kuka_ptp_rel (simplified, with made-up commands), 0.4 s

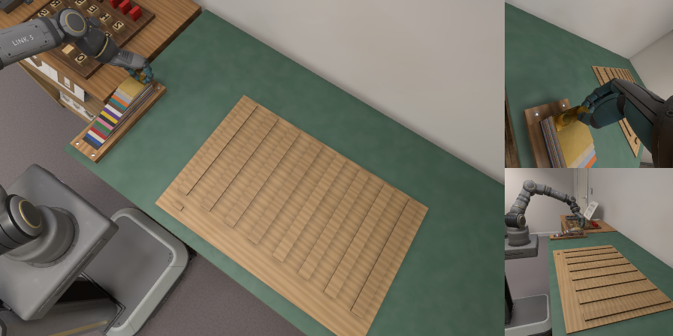R joints -63 38 -55 92 -7 54 80, 527 84 945, 0 0 -100, 51 -86 0, 8, tips 12 28 104, 17 51 105, 3 48 105. Torso joints 510. Base. Camera 245 -458 1702, 30 17 -94, 58 -82 4

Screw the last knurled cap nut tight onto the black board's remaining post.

PTP_REL {A1 8.06, A2 12.10, A3 -0.02, A4 -18.48, A5 9.52, A6 24.07, A7 18.26}
GRIP(0.0)
SET_index({index_x 0.6, index_y -1.3, index_z -1.2})
SET_middle({middle_x -0.3, middle_y -1.5, middle_z -0.7})
